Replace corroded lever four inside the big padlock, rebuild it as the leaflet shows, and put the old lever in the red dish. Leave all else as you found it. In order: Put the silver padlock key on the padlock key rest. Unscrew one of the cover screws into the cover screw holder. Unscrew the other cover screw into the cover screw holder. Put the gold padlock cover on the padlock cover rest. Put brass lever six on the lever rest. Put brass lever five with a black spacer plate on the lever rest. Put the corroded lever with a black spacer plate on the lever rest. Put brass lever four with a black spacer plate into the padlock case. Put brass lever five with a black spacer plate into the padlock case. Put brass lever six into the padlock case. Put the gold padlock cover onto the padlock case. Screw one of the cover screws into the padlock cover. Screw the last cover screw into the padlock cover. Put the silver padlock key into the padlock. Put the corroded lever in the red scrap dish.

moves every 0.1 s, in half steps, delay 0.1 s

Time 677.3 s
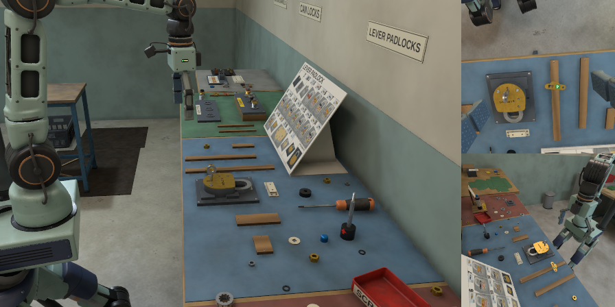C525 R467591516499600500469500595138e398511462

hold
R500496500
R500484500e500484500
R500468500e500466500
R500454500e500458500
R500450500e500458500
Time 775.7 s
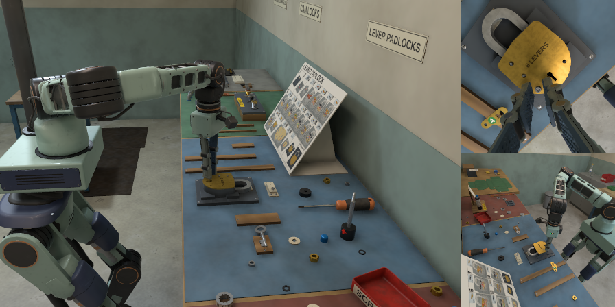C525 R485631502500600501441500419017e437549429

R500500500501598499500
R500500500500598500500e494474506
R499500501501598501500
R501500501501598501500e494472508
R499498499500598500500
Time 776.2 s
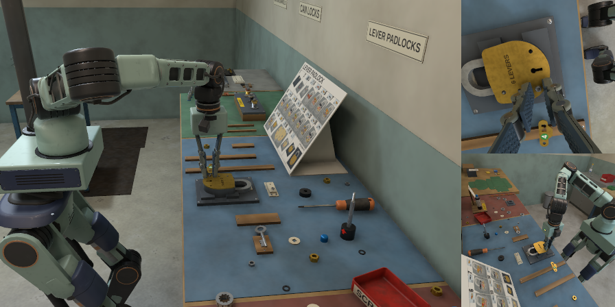C525 R485631502500600500400500509016e436542432

R500500500500594500500e494470511
R500500500500574500500
R500502500501548501500
R500500500503524500500
R500500500
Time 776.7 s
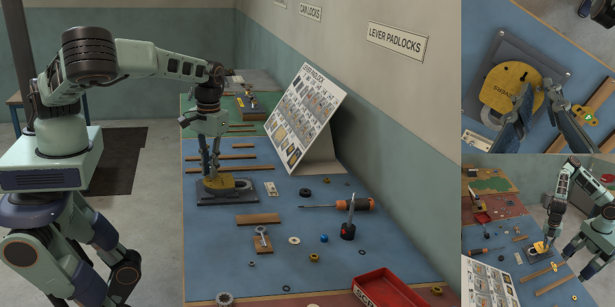C525 R485631502500600501422499562016e434536434

hold
hold
R500500500500500500491
hold
hold
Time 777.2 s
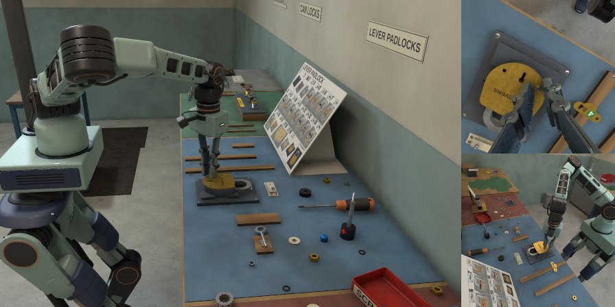C525 R485631502500600501423499563009e434536434

hold
R500500500499496499500
R500500500499482499500e503508497
R500500500500464500500
R501500499500438500500e504528487
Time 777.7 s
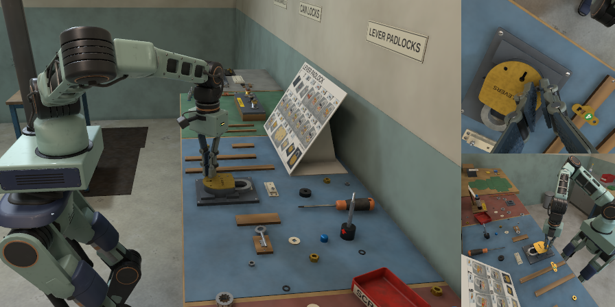C525 R485631502500600501411500546008e435537433

R500500500499414501500
R501500499499404501500e507528490
R500498500499402499500e504532487
R500498500500402497500
R500500500500402500500e504528490
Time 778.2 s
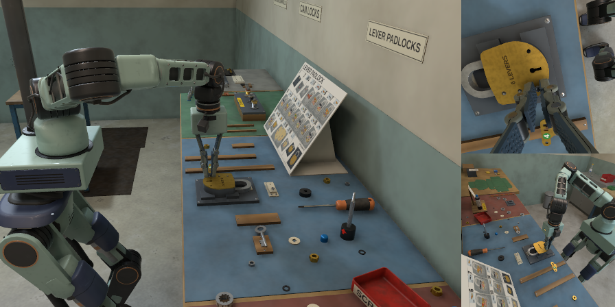C525 R485630502500600501406501467008e436546430

R500500500499402501500
R500500500499402499500e506528494
R500498500499402499500
R500500500500400500500e504528493
R500500500500400500500
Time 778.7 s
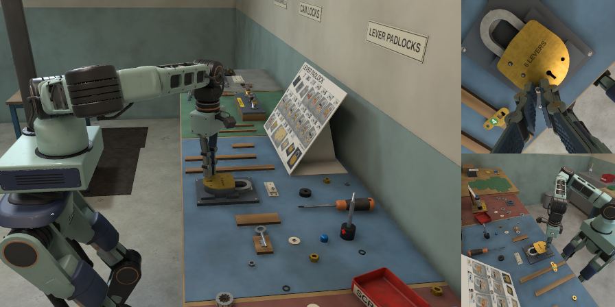C525 R485630502500600501481501402008e437553428

R501500499500406500500e504526496
R500498500499428499500
R500498500499452499500
R500498500500476500500
R500498500
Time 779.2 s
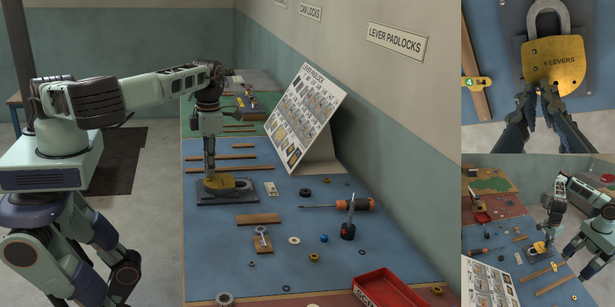C525 R485630502500600501529501404008e438556427

hold
hold
hold
R500492500
R501484501e501498501
R511478503e507494507
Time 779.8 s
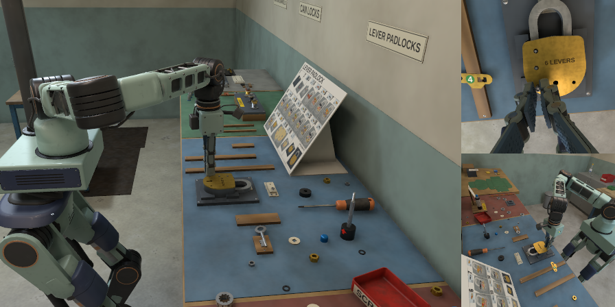C525 R485628502500600501529501404008e438556427

R525476509e517494514
R549482516e534494529
R572492522e547500540
R587498524e553502549
R592498520e550506549
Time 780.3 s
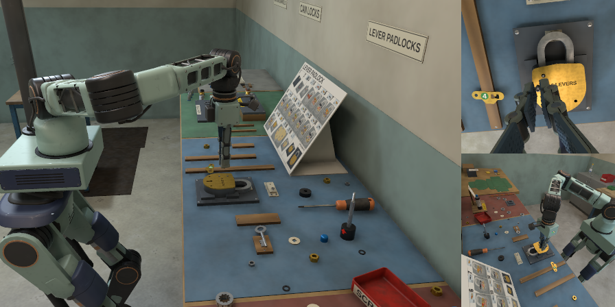C525 R501624507499600501529501404008e448555436

R593498507e545510546
R593500499e539510543
R591504493e535510542
R582510490e531514537
R557532490e522524523
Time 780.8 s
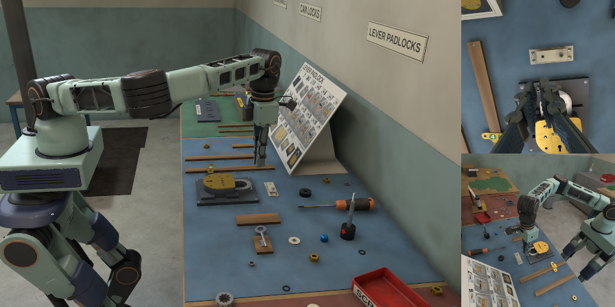C525 R525625507499600501529501404008e459558449

R533550493
R516550496
R504542499
R500522500
hold
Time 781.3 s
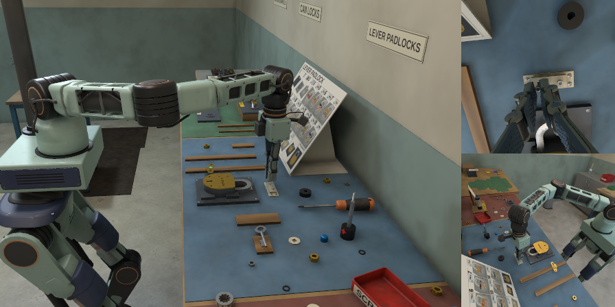C525 R529636506500600501529501404008e461564450

hold
R500502497
R500506497
R500506500
R500506500
R500506500
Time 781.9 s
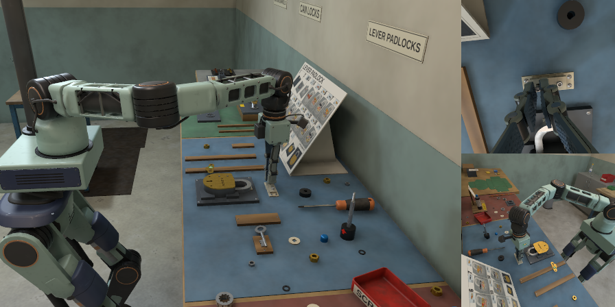C525 R530637506500600501529501404008e461564450

R500508500
hold
hold
hold
R500500500500500500510
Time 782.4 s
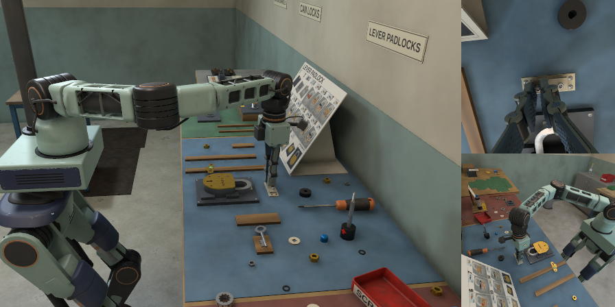C525 R529638506500600501529501404008e461565450

hold
hold
hold
R500492500
R500478500e500498500
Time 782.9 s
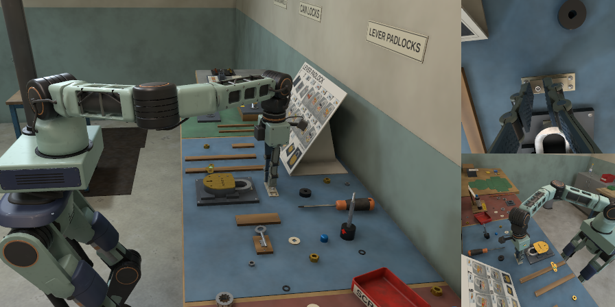C525 R529637506500600501529501404018e461564450

R500476500e499492501
Re499492501
R500498500
hold
hold
R500478500500500500540
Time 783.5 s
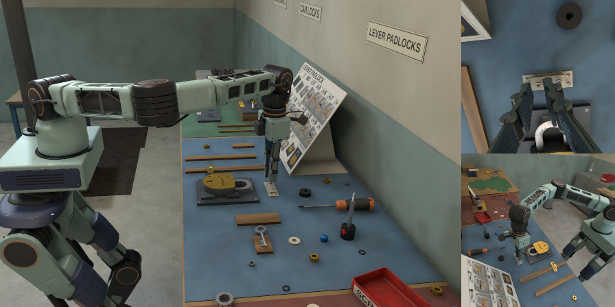C525 R529635506500600501529501404018e461563450

R497458500500504500540
R489454497500528500540e492478494
R477466494500556500540e486480486
R469480491500578500540e480476480
R463494491501592501540e478478477
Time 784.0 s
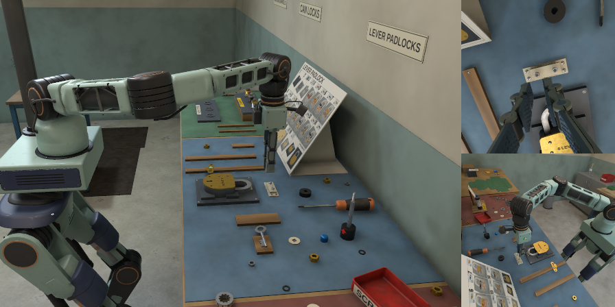C525 R526625505500600500500500400018e458557447

R462500490501598501540e476480476
R463500491501598501540e478482477
R463500491501596501540e476480478
R462502490501598501540e475478480
R463500491501598501529e475476483
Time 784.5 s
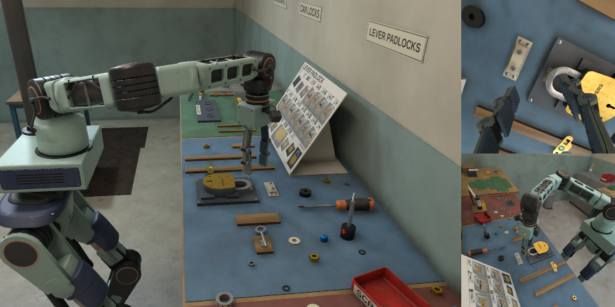C525 R516625502501600501421501439075e450551441

R463500491501598501500e473472484
R462500490501596501500e473470487
R462500490501596501500e472468488
R461500491501598501500e472466491
R463500491501598501500e470464492
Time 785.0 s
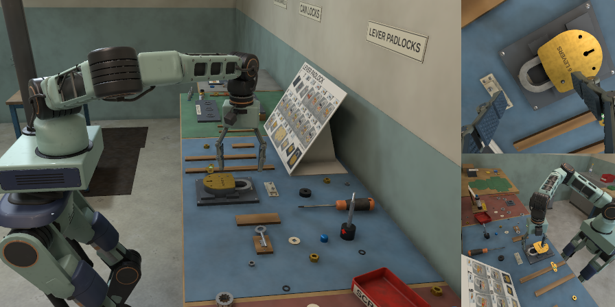C525 R505625499501600500404501528096e442542437

R463500491501596501500e470462495
R463500491501596501500e469462497
R463502491501596501500e469462500
R466506491501592501500e470462504
R476516493501564501500e483478503
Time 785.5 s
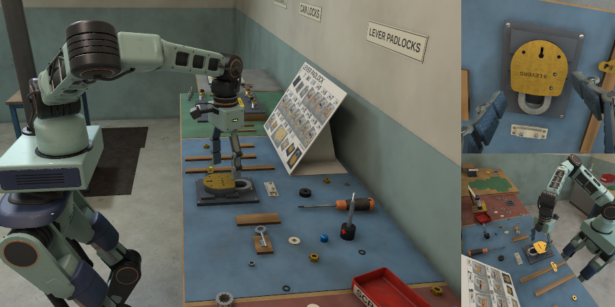C525 R495625497501600500465500594096e434531437

R486522497501532501500
R494516497
R500506500500502500500
hold
R500500500
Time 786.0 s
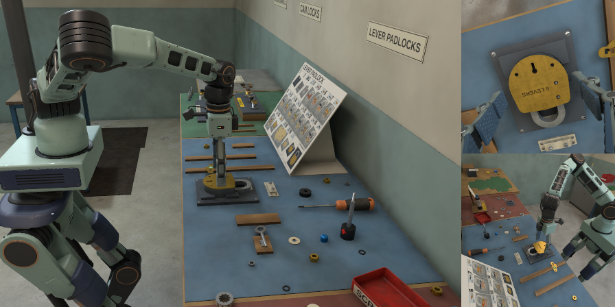C525 R492629496500600501487500599096e433530437

hold
Re495466524
R499500501e491434551
Re489426563
Re491434565
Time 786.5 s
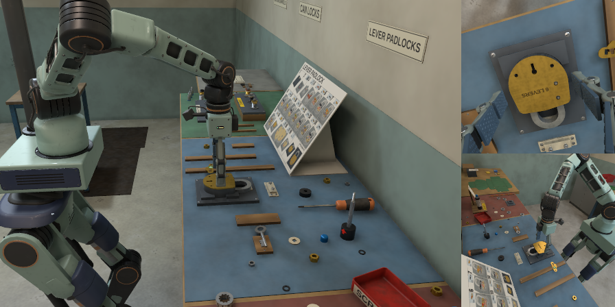C525 R492629496500600500487500599096e432519446

Re492440566
Re493448568
Re495456566
Re495462564
Re495468561
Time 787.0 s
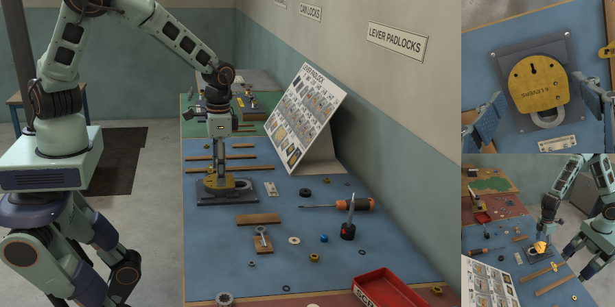C525 R492629496500600501487500599096e430505463

R500500500e498474561
Re499478557
Re499482554
Re499484551
Re500490534
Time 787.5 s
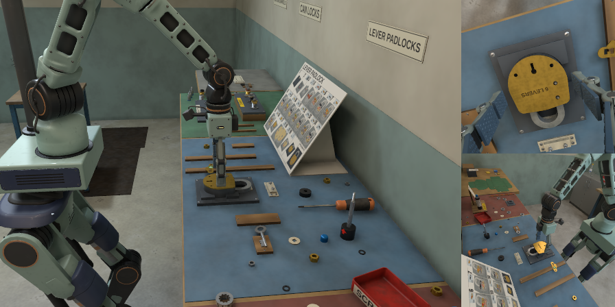C525 R492629496500600501487499599096e429499479

hold
R500500500
hold
hold
R500510500500498503500
R501520501
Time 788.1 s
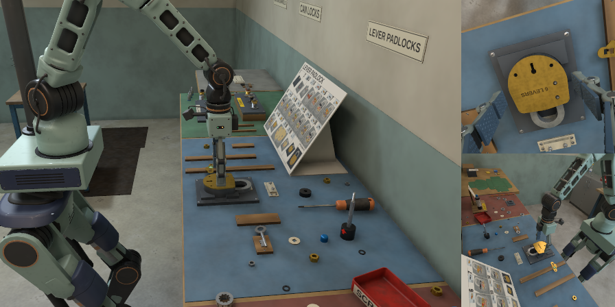C525 R492629496500600500487500599096e430499480

R503520500
R500514500
hold
hold
hold
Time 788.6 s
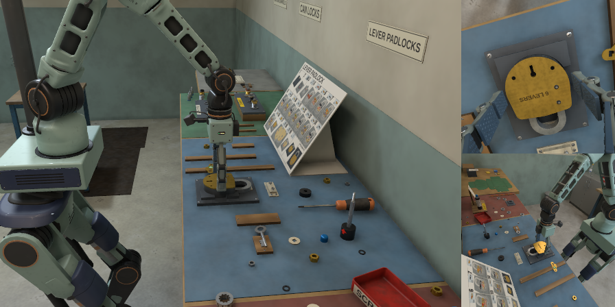C525 R492633496499600500486499599096e432501479

R500500500500500500487
hold
hold
hold
hold
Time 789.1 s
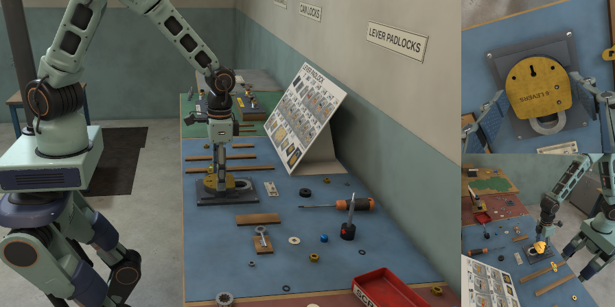C525 R492633496499600500486500599089e432501479

hold
R500496500
R500488500
R503478494
R507470485
R517474466
R528486445
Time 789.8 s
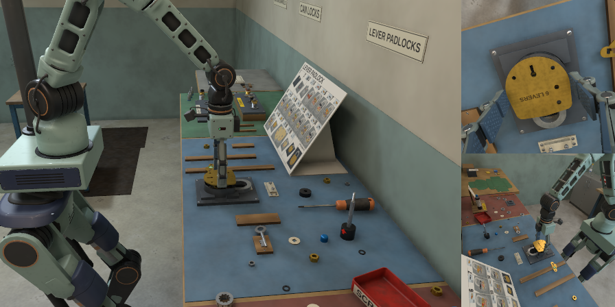C525 R494628494499600500486499599089e430500479

R536496428
R541500416
R542500414
R544500416
R536510428
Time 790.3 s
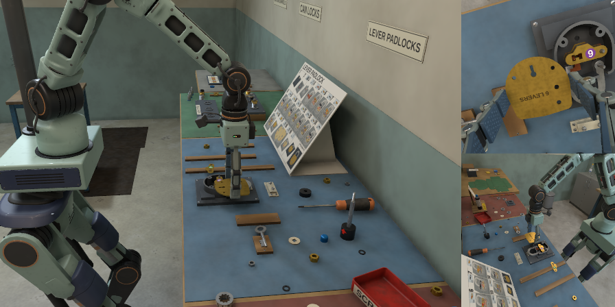C525 R504627473498600501486499599089e434506469

R526526447
R515542469
R507552487
R501546499
R500530503
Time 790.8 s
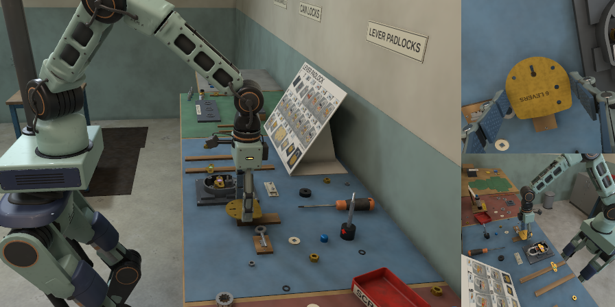C525 R509637463499600501486499599089e441513464

R499514501500502500500
hold
R500500500500500500500
hold
hold
R500500500500500500510
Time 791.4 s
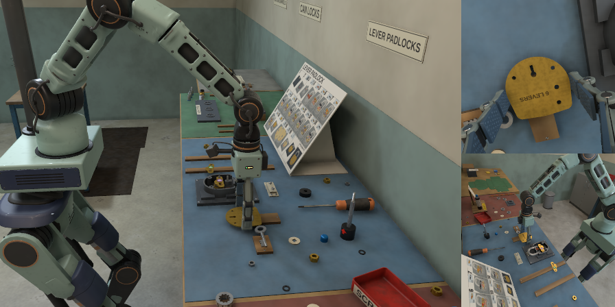C525 R509640463499600500486499599089e442514464

R500500500500500500508
hold
hold
R500494500
R500484500
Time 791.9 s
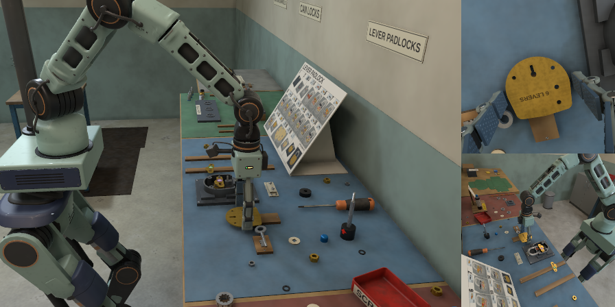C525 R509640463499600500486499599097e441514464

R500480500
hold
hold
hold
hold
R500476500500500500460e489492497
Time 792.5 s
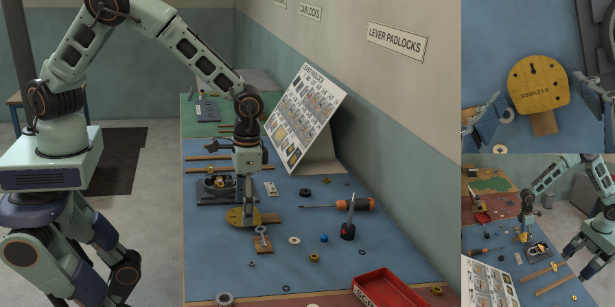C525 R509637463499600500486499599097e440513464

R499452504499498501460
R493444513494488506460
R487452527487472510460
R481470541479454515460
R474488551471438522473
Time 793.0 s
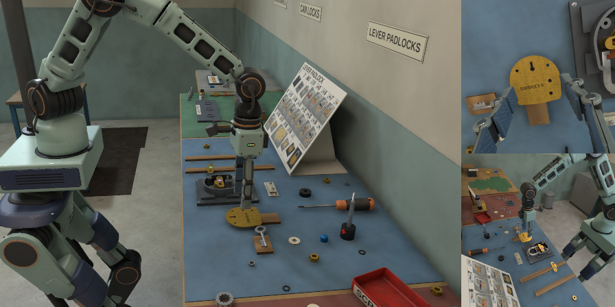C525 R507626467494600493472505596052e438507471

R474498556469432525500
R474500556469432525500
R471500559467430524500
R471500559467430524500e518504555
R472498558470432524500
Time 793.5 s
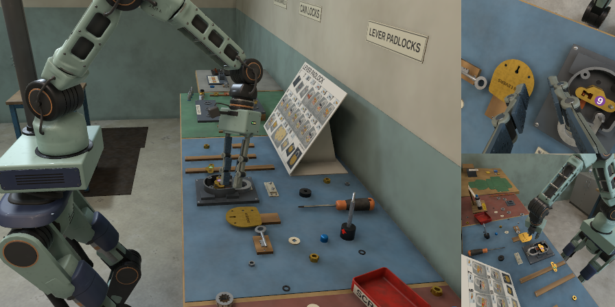C525 R500625483489590457417516554032e443507488

R474500556470432524500
R475500555469432522500
R478504552470436524500
R484514538480456517500
R490524524489476508500
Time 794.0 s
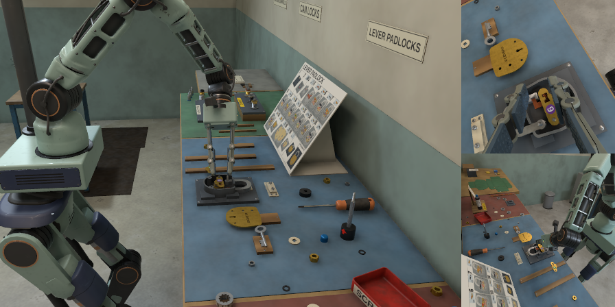C525 R493625497507573432400501491032e447510503

R496516510
R497506503
hold
hold
R500512497
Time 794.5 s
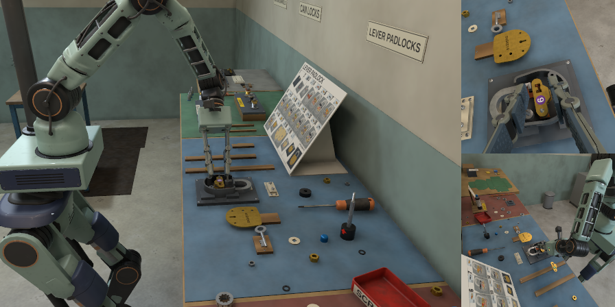C525 R492628499510571430401499485032e448511504

R500522494
R500520497
R500512500
R500506500
hold
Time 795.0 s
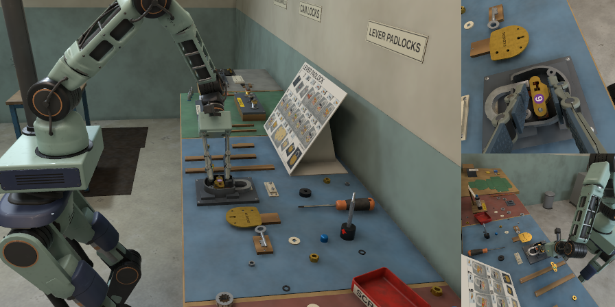C525 R492632499510571430401499485032e450513505

hold
R500500500500500500489
hold
hold
hold
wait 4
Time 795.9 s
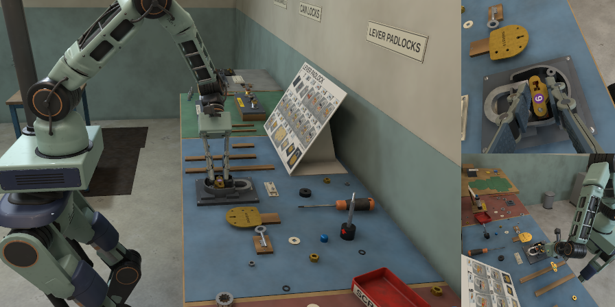C525 R492632499510571430401499485025e450513505

R500498500
R500494500
R500488500
R499486499
R501484501
